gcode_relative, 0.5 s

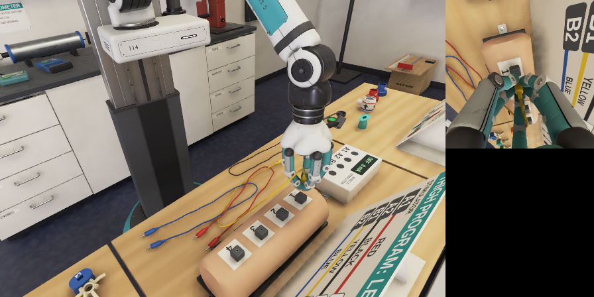R 715 124 164, 14 -6 -99, 56 -82 13, 9, tips 0 -16 149, 11 -3 147, 7 9 148, -6 8 147, -13 -3 148. Base. Camera 1012 -244 581, -71 40 -58, 52 85 -6

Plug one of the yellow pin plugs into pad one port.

G91 G1 X0.0 Y-0.3 Z-8.1 A-0.9 B0.2 C0.0 S0.0
